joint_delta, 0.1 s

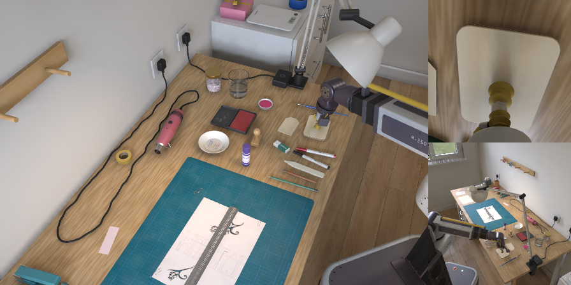R joints 77 76 29 34 4 -69 -147, 187 -534 5, 10 -10 -99, -93 35 -12, 0. Torso joints 566. Camera 854 337 1061, -20 -65 -73, -94 33 -3

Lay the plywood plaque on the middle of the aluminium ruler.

R500500500500499499500500
